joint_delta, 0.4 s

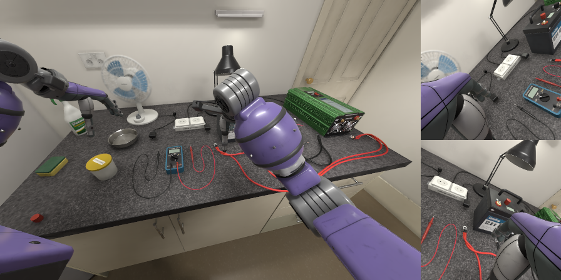R joints 66 1 -44 102 14 -114 48, 483 38 230, 0 0 -100, 100 0 0, 96, tips 15 -12 123, 21 106 124, 4 106 125, -13 107 122. L joints 29 69 15 113 70 -93 16, 405 416 289, 0 0 -100, -100 0 0, 96, tips 15 12 123, 21 -106 124, 4 -106 125, -13 -107 122. Torso joints 526. Base. Head 12 40. Camera 103 17 532, 75 15 -64, 20 -98 0

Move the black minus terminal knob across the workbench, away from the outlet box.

R501499500495500503499500t500500500i500500500m500500500r500500500 L504501493496500502499500 B509508462
